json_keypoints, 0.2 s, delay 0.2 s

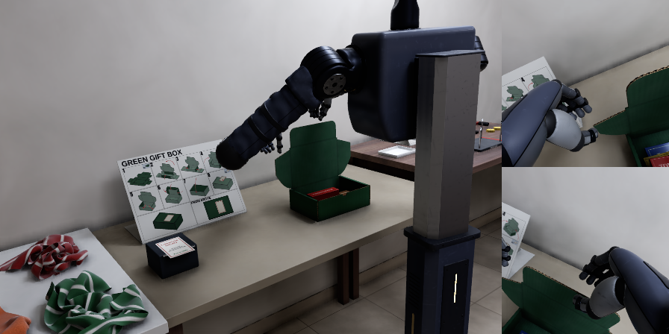R 550 -13 342, 8 36 -93, 95 25 17, 26, tips 15 27 124, 21 68 125, 4 67 125, -12 68 122, -27 70 109. L 515 182 251, 8 -24 -97, -95 -31 0, 26, tips 15 -26 125, 21 -67 125, 5 -68 126, -12 -68 122, -27 -70 109. Base. Camera -951 813 658, 90 -33 -28, -36 -93 -7
{"right": {"points": [540.8, -55.6, 454.0, 528.1, -18.5, 338.3, 571.7, -7.0, 346.3], "thumb": [15.3, 26.7, 124.2], "index": [21.1, 67.5, 125.0], "middle": [3.9, 67.4, 125.0], "ring": [-12.5, 68.2, 121.8], "little": [-27.3, 69.9, 109.4]}, "left": {"points": [504.8, 210.9, 366.6, 492.8, 174.6, 250.5, 536.5, 189.0, 250.6], "thumb": [15.3, -26.3, 124.7], "index": [21.3, -67.1, 125.3], "middle": [4.5, -67.5, 125.6], "ring": [-12.2, -67.9, 122.0], "little": [-27.1, -69.6, 109.2]}, "base": [0.0, 0.0, 0.000]}

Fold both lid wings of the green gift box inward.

{"right": {"points": [543.6, -55.3, 409.4, 531.2, -18.1, 293.7, 575.0, -6.9, 301.7], "thumb": [15.4, 26.4, 124.3], "index": [20.4, 67.2, 125.5], "ring": [-12.5, 68.3, 121.8], "little": [-27.3, 69.4, 109.7]}, "left": {"points": [505.0, 210.8, 366.4, 493.0, 174.5, 250.4, 536.5, 188.9, 250.5], "thumb": [15.2, -26.4, 124.7], "index": [21.3, -67.0, 125.8], "middle": [4.6, -67.6, 125.6], "ring": [-12.2, -67.8, 122.0], "little": [-27.2, -69.4, 109.2]}, "base": [-0.1, 0.0, 0.000]}
